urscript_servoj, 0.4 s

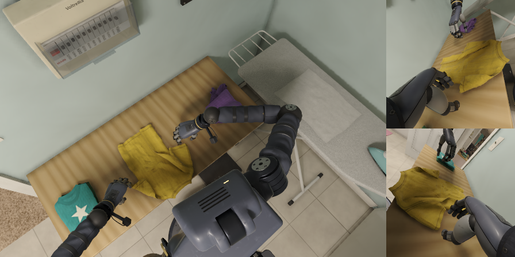R joints 40 63 -63 116 79 -43 -24, 435 -171 91, 5 8 -100, 40 91 10, 43, tips 15 18 124, 21 76 125, 4 75 125, -13 76 121, -28 78 109. L joints 102 67 -140 127 41 -13 34, 402 186 102, 8 -12 -99, -56 81 -14, 42, tips 15 -18 125, 21 -75 125, 4 -76 125, -12 -76 122, -27 -78 109. Torso joints 762. Base. Camera 83 70 1266, 30 -24 -92, -63 -78 0
servoj([0.7059, 1.0990, -1.0960, 2.0279, 1.3824, -0.7449, -0.4274]) # right
rq_move(142) # right
set_thumb([0.015, 0.018, 0.124]) # right
set_index([0.021, 0.076, 0.125]) # right
set_middle([0.004, 0.075, 0.125]) # right
set_ring([-0.013, 0.076, 0.121]) # right
set_little([-0.028, 0.078, 0.109]) # right
servoj([1.7854, 1.1642, -2.4454, 2.2088, 0.7099, -0.2318, 0.5856]) # left
rq_move(144) # left
set_thumb([0.015, -0.018, 0.125]) # left
set_index([0.021, -0.075, 0.125]) # left
set_middle([0.004, -0.076, 0.125]) # left
set_ring([-0.012, -0.076, 0.122]) # left
set_little([-0.027, -0.078, 0.109]) # left
set_torso([0.762])
set_base([0.000, 0.000, 0.0000])

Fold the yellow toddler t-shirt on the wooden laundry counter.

servoj([0.7460, 1.0245, -1.1031, 1.8845, 1.6169, -0.8824, -0.8308]) # right
rq_move(141) # right
set_little([-0.027, 0.077, 0.109]) # right
set_thumb([0.015, -0.019, 0.125]) # left
set_middle([0.004, -0.075, 0.125]) # left
set_ring([-0.013, -0.076, 0.122]) # left
set_little([-0.027, -0.078, 0.110]) # left
set_base([0.000, 0.000, 0.0001])
